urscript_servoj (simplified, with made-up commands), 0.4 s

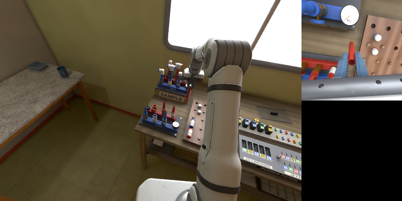R joints 4 42 79 0 59 0, 691 -41 170, 0 -1 -100, -6 -100 1, 14. Torso joints 574. Base. Camera 4 156 743, 69 5 -72, 8 -100 0
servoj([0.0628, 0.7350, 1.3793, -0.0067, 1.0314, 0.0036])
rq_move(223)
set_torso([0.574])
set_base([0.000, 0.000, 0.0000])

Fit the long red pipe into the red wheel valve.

servoj([-0.0900, 0.6332, 1.5025, -0.0012, 1.0142, 0.1534])
rq_move(255)
set_base([0.000, 0.000, -0.0004])
